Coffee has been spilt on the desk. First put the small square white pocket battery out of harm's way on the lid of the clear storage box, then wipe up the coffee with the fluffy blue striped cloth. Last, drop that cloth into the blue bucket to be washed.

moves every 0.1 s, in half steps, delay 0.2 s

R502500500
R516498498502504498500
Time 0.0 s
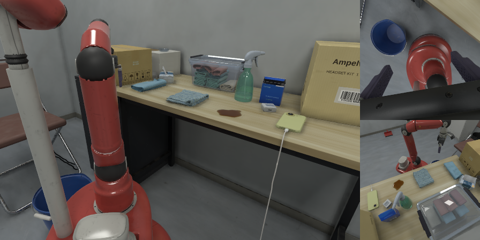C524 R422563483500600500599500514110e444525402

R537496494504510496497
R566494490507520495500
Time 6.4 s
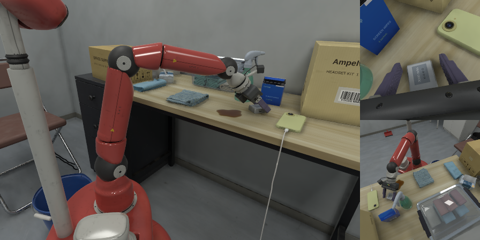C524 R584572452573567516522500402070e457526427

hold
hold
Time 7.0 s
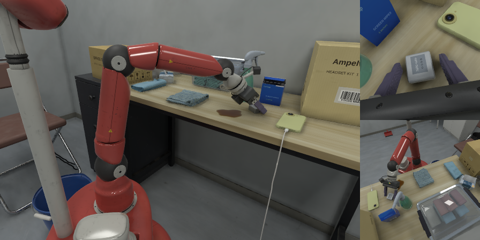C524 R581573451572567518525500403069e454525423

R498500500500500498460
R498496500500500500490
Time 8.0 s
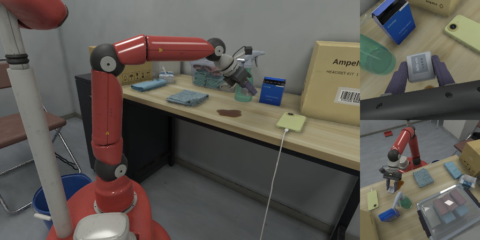C524 R570555456571567523530500405045e447524417

R430446562500482500500
R437450573500482500500
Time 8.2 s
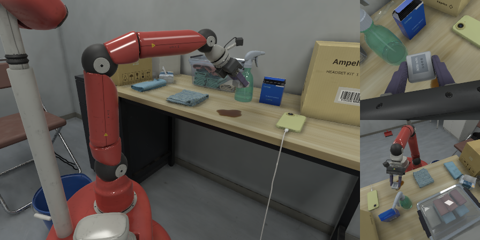C524 R561548461569567527536500407045e443524412

R448456585500484500500
R457460594500484500500
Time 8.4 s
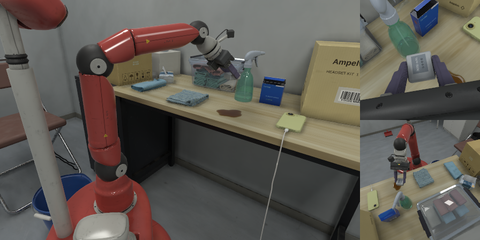C524 R554542468568567531542500409045e441524409

R466470601500484500500
R472474603500482500500
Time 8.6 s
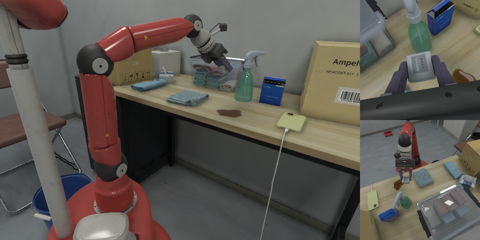C524 R549538477566567535547500412045e441524410

R476474604500482500500
R476474604502484500500
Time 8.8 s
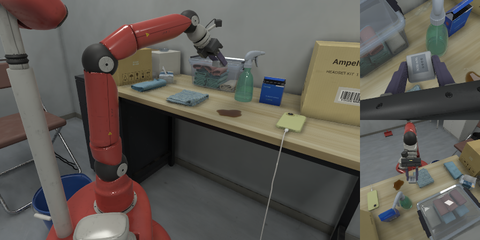C524 R545535488563567539553500415045e443524414

R478476606502484500500
R484478605500484500500
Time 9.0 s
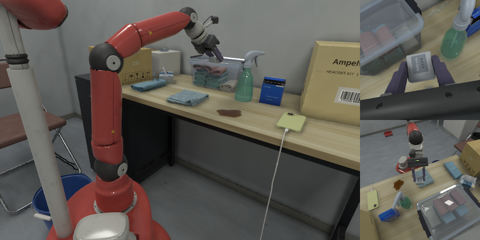C524 R543532499561567543558500419045e446524419

R500484605500484500500
R516494605500482498500
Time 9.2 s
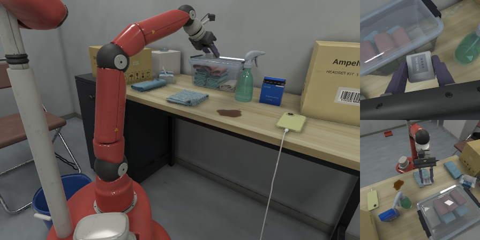C524 R540529511558567546563500422045e449525426

R533504598502482498500
R544510588502484498500
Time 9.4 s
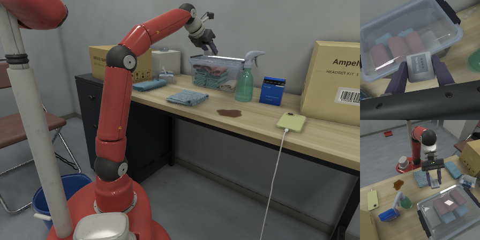C524 R541528522555567549567500426045e453527435

R544518570502490500500
R536524553502494500500
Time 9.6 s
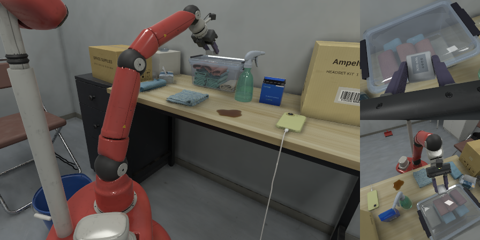C524 R545529533552567553572500430045e459531445

R526526533
R518526520500498498500
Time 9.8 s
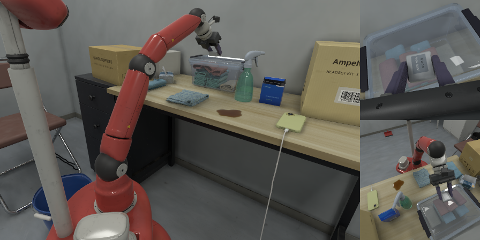C524 R549532540550567555574500433045e467536453

R507522509
R500516502
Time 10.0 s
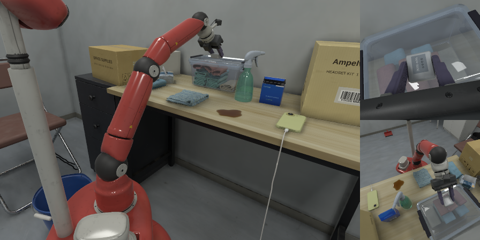C524 R552535543549567555575500433045e470539456

R498506498
hold
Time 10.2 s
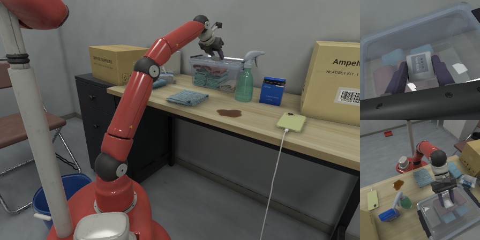C524 R553537544549567556575500434045e470539457

hold
R498500498500500500519
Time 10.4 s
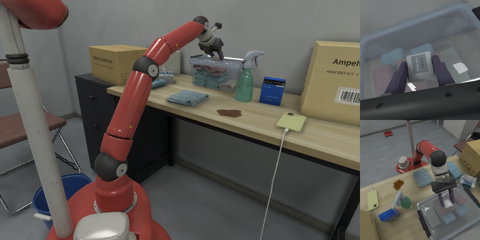C524 R553538544549567556575500434045e469538456

hold
hold
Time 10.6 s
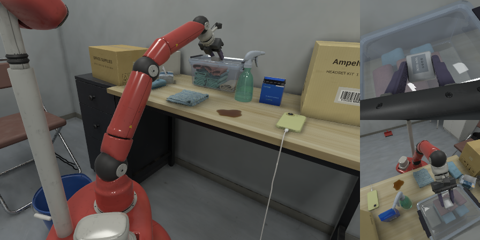C524 R553538544549567556575500434045e470538456

hold
R495490493
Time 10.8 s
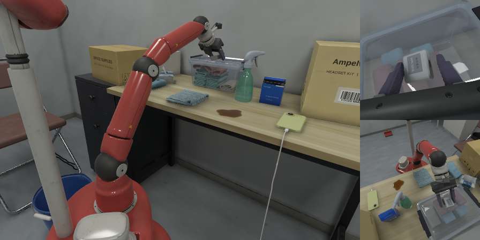C524 R553538544549567556575500434064e470538456

R486474482
R472462466498500502500
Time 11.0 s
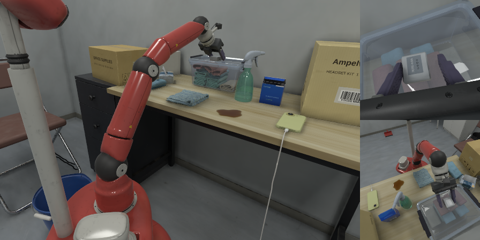C524 R553538544549567556575500434064e469538456

R454456448493500505500
R439464433487498511500
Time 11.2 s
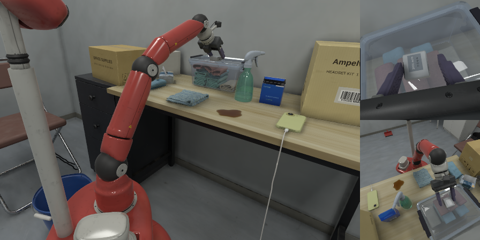C524 R551535542549567556575500434064e469538455

R431482421480496516500
R427500415474494519500
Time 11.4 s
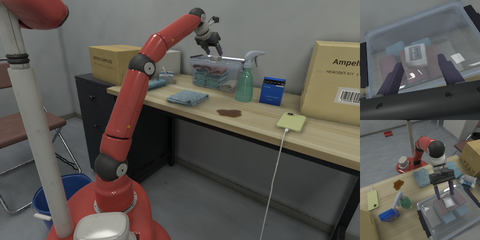C524 R545531536547570554575500434064e467536452

R428512413471494523500
R434524412471494523500
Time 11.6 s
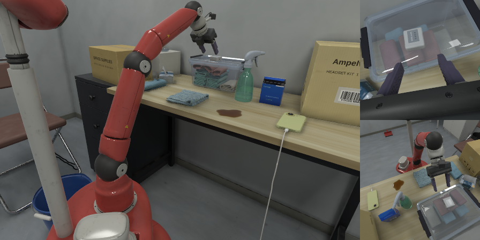C524 R538529528542577548576499435064e463533448

R442540413471496523500
R448554413471496523500
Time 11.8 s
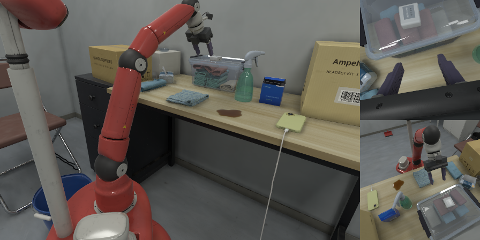C524 R531531519535584541578499437064e460531444

R455564416471494523500
R463570419471494523500
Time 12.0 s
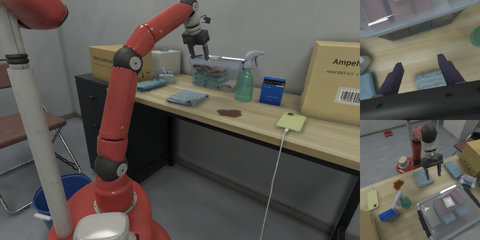C524 R525536509527591533579498439064e457529439

R465574419471496523500
R467570424473496521500
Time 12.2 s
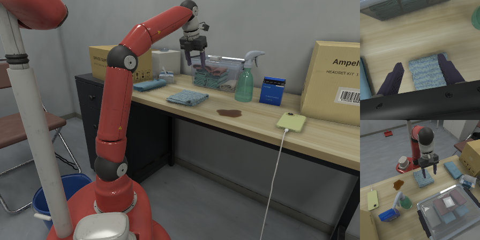C524 R520543501519595524580499441064e454527434

R468564428476496519500
R475554441480496516500
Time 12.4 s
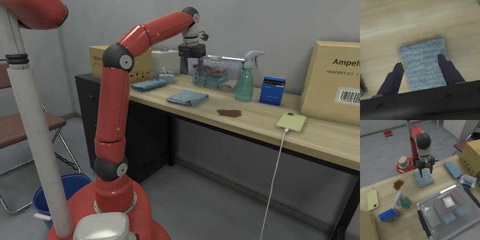C524 R517551492511598514581499442064e452526430

R481538457485498510500
R489520477491498507500
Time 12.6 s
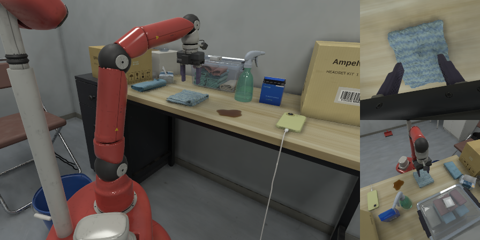C524 R514558485504600506582500443064e450525427

R495506489
hold
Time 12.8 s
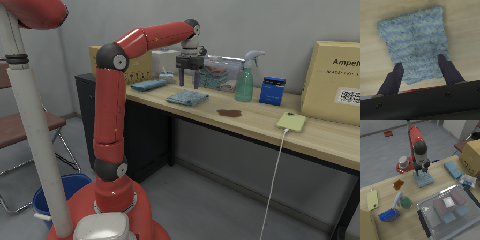C524 R512562481501600501583500444064e449525425

hold
R500500500
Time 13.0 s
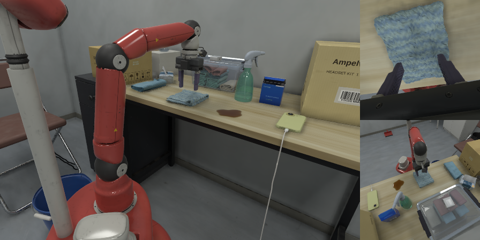C524 R512562481500600500583500444064e448525425

R500510502
R502526504
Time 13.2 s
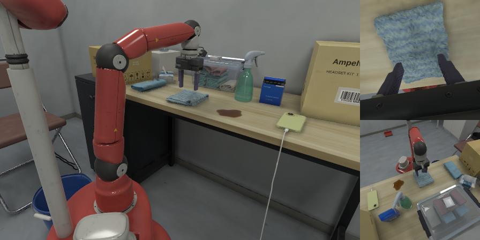C524 R512562481500600500583500444064e448525425

R504536504
R502538504
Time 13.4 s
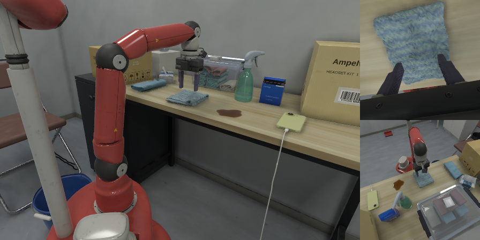C524 R512564481500600500583500444064e448525425

R500534502
R500528500
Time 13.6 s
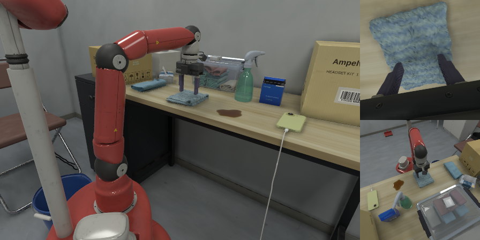C524 R512568481500600500583500444064e448525425

R500520498
hold
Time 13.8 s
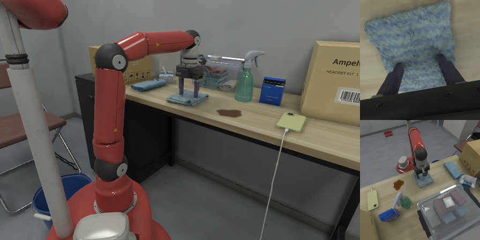C524 R512572482500600500583500444064e448525424

R500504500498500500500
hold
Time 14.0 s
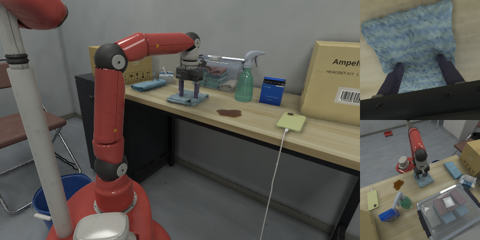C524 R512573482500600500583500444064e448525424

hold
R500504498500500500490
